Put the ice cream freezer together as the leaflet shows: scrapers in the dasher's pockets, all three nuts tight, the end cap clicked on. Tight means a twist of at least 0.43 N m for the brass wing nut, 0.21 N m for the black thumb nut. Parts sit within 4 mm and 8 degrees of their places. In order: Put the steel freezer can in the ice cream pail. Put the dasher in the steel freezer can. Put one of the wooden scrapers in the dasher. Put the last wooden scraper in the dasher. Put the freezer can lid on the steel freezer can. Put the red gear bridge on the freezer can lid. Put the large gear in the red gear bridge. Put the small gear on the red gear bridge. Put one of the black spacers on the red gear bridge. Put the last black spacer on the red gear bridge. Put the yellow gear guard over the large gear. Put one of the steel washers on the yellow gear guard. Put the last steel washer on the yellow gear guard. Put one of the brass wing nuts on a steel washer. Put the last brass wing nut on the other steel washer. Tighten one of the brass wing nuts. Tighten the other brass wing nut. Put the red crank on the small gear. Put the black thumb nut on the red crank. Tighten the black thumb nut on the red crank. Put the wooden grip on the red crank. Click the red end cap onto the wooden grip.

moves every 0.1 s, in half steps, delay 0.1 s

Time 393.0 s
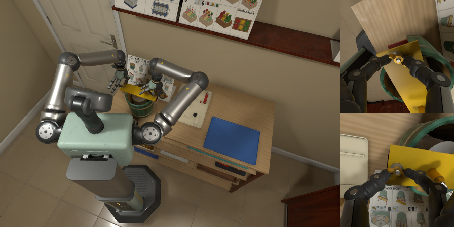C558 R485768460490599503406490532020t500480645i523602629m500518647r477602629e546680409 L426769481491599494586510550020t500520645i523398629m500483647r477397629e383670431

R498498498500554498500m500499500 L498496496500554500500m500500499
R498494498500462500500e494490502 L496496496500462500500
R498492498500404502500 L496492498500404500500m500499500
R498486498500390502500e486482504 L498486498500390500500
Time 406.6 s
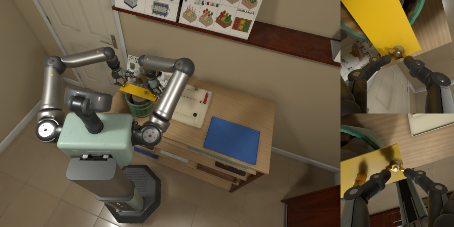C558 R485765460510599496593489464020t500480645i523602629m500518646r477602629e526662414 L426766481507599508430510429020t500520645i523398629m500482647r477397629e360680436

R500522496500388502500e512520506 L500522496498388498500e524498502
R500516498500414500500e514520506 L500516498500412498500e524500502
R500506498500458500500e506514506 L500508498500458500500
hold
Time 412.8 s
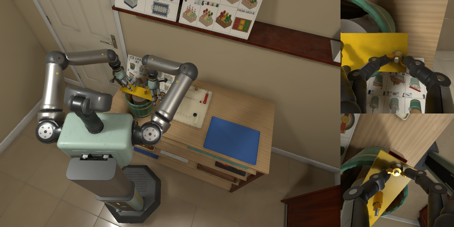C558 R485768460502599489524489404022t500479645i523602629m500520647r477602629e532671416 L426770481509599495412510546020t500520645i523412640m500482647r477412640e369669432

R502498498500516498500t500504499m500495498 Li500495497m500503499r500495497
R502498498500518498500 Li500495497r500495496
R502498498500518500500m500494498 Li500495497r500495496
R502498496500518500500 Lt500497499m500505498r500497498
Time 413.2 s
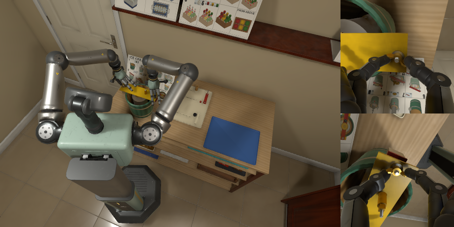C558 R485768460501599489513489401023t500480645i523602629m500520647r477602629e533672416 L426770481509599495412510546021t500520645i523405636m500481647r477406636e369669432

R502498496500518498500t500504499m500493498 Lt500496499i500498498m500506498r500500499
R502498498500518498500t500505499 Lt500495499i500500499m500507498r500504503
R502498498500518500500m500492498 Li500501500r500503502
R498498496500498500500 L498498496500500500500r500505504
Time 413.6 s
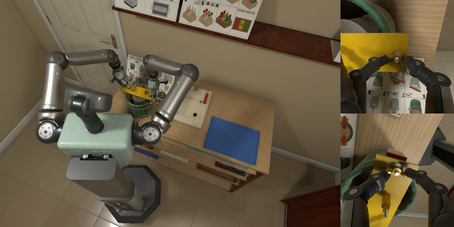C558 R485768460500599489502489401023t500480645i523602629m500520647r477602629e534673416 L426770481509599495412510546020t500519645i523406636m500482647r477406636e369669432

Rm500491497 Li500499499r500505503
Rt500505498
Rm500492497
Rm500492497 Lm500507498r500502501
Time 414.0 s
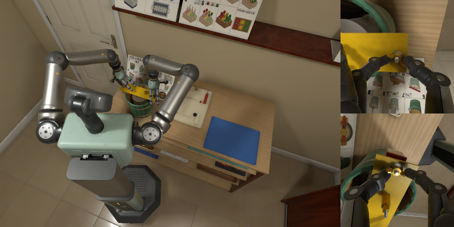C558 R485768460500599489505489401021t500480645i523602629m500519647r477602629e533673416 L426770481509599495412510546020t500519645i523410639m500482647r477412640e369669432

R500498498500504500500 L500498496500504500500t500496499m500505499r500501501
R500498498500518500500t500506498 L500498496500522500500t500497499i500495496m500504499r500499499
R500498496500532498500m500491497 L498498496500540500500t500498499i500494495m500503499r500496498
R500498496500526498500 L498498496500532500500i500493494r500494496
L498498496502514500500i500492494m500503499r500494496
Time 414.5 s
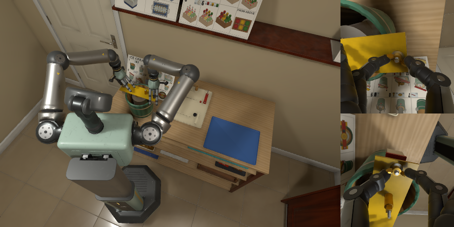C558 R485768460499599489491489401021t500480645i523602629m500519647r477602629e534674416 L426770481508599493421510560022t500520645i523409639m500481647r477410639e371669431

Rm500490497 Li500492494m500504499r500495496
Lt500494499i500494495m500507498r500498498
R500498496500504500500t500507498 L498498496500504500500t500493498i500498499m500508497r500502501
R500498496502512500500 L498498496500512500500i500502501r500505503
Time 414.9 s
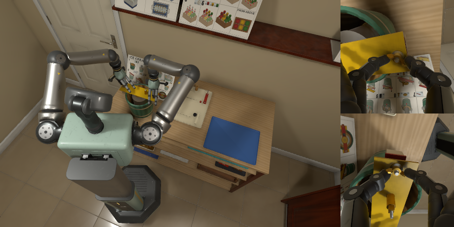C558 R485768460499599489490489401022t500480645i523602629m500519647r477602629e534674416 L426770481508600494422510562022t500521645i523403634m500481647r477405635e371668431

R500498496502518500500m500489497 L500498496500518500500t500495498i500504503r500504503
R500498496500516500500 L500498494500514500500i500502502m500507498
L498498494500508498500m500508498r500502502
Lt500494498r500503502
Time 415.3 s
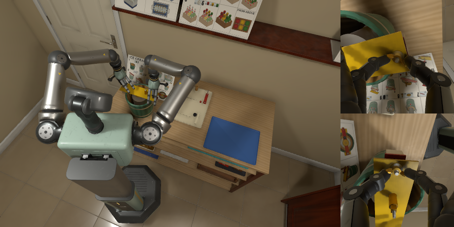C558 R485768460498599490483489402022t500480645i523602629m500519647r477602629e535675416 L426770481507599493427510567023t500521645i523407638m500481647r477409638e371668431

Rt500508498m500488496 Lt500493498i500499499r500503502
R500498496500502498500t500506498m500490496 L498498494500502500500
R500496496500484500500t500504498m500492496 L498498494500484500500t500495499i500499499m500506498r500498499
R500496496500464500500t500503498m500493496 L498496494500464500500t500499499i500495496m500501499r500491494
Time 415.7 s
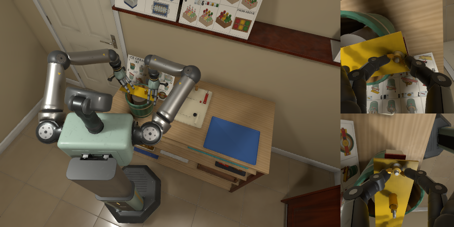C558 R485768460498599489485489402021t500480645i523602629m500519647r477602629e535675416 L426770481508599493425510566022t500521645i523406636m500481647r477412640e371669431

R500488496500462500500m500494497 L498488494500462500500t500502500i500492493m500497500r500487491
R500478498500470500500t500502498m500497498e482480502 L498480496500470500500t500503500m500496500r500488491
R498472498500484500500t500501499m500501500e484476498 L498472496500482500500i500495496
R498470496t500499500m500507503e484474496 L498470496
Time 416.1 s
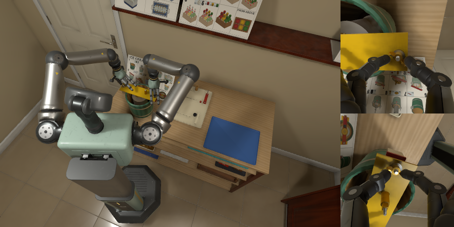C558 R485766459501599489511489401014t500481643i523602629m500513643r477602629e533670415 L427767480509599495411510545025t500522645i523399630m500480647r477399631e368668431

R498480496t500496501m500508503 L498480498
hold
R498498500t500496501
hold
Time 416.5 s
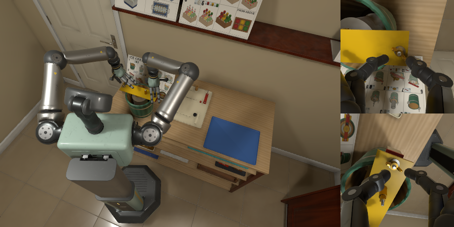C558 R485762459501599489511489401024t500479644i523602629m500520646r477602629e532668414 L427763480509599495411510544027t500523645i523397629m500478647r477398629e368667431

hold
hold
R496498496502498500500
R496498496
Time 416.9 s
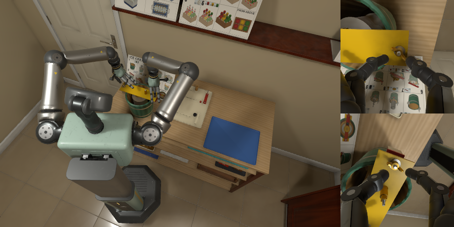C558 R485762459501599489511489401026t500477644i523602629m500521646r477602629e532668414 L427764480509599495411510544027t500523645i523397629m500478647r477398629e368667431

hold
hold
L498490498
L498480496
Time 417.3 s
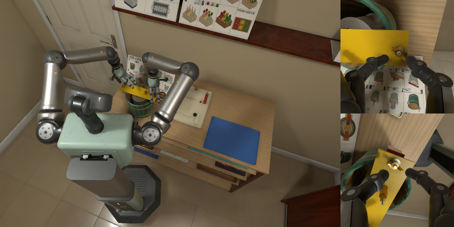C558 R485762459501599490512490401026t500477644i523602629m500521646r477602629e532668414 L427763481509599495411510544027t500523645i523397629m500478647r477398629e368667430

L498484496
hold
hold
hold
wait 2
